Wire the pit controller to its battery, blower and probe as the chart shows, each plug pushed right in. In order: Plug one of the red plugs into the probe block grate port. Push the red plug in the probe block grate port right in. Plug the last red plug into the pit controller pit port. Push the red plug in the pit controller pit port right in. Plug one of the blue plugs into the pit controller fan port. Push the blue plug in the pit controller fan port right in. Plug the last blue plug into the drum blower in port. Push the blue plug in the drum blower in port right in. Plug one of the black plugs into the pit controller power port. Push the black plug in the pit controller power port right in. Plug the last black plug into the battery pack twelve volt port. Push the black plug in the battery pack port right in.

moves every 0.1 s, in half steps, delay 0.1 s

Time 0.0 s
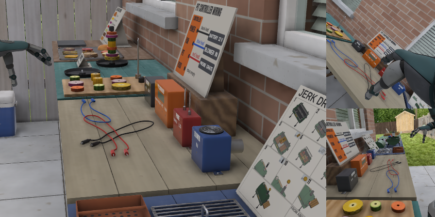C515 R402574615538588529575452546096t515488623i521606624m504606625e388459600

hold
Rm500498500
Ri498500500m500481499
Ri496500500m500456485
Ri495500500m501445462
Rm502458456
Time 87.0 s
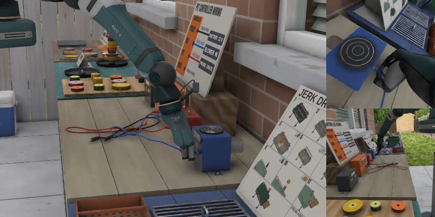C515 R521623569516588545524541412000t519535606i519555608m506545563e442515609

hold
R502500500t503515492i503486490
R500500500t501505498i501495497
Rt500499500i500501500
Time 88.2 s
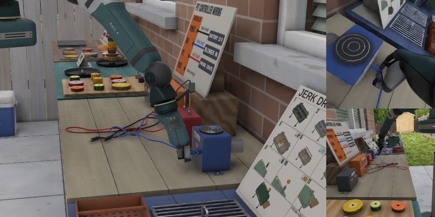C515 R518623569516588545523541412006t519532606i519560609m506545563e441511608

Rm500498508
Rm500500506
Rm500500502
Rt499501501m500500502
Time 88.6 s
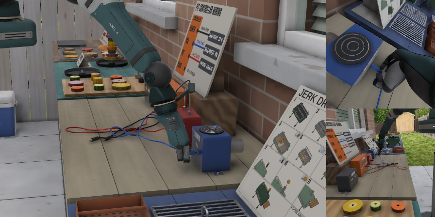C515 R518623569516588545523541412006t518532606i518562608m506543572e441511608

Rt498501501m500500502
hold
Rt499504500i500495500
R502500500500500502500i501495500
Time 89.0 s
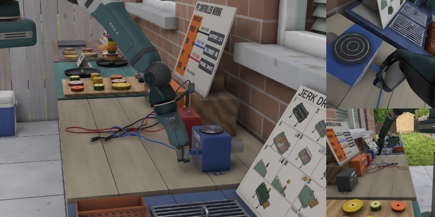C515 R518623569516588545523541412005t517533607i518562608m507543574e441511608

R502500502t500503499i500495500
R502500502i501495500
R504500501500500500500t500502500i500500499
Rt500499500i500499500
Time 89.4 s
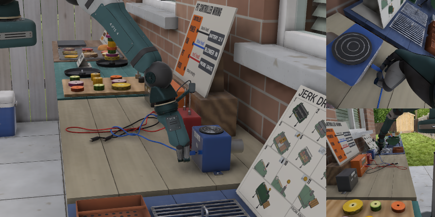C515 R518623569515588545523541412000t517535607i518558608m507543574e441512608

R505500503t501503497i501495497m500500499
R507500505t502510494i503488494m500500497
R509500505t503517490i504482489
R513498506500500500500t503518489i503481487m500500497
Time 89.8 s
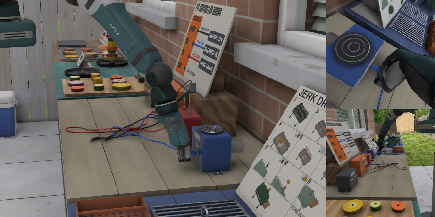C515 R518623569515588545523542412000t518536605i520556607m507543573e441512608

R515496505t503518489m500500497
R515496505i503482488m500500497
R516498507m500500497
Rt505518489m500500497
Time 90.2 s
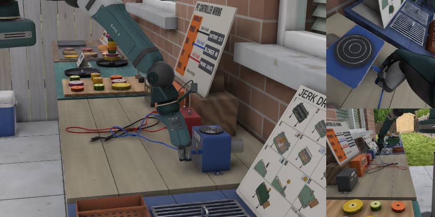C515 R519623569515587546522542412000t515537605i519555607m507544569e442514609

hold
Rm500500497
hold
R515496505
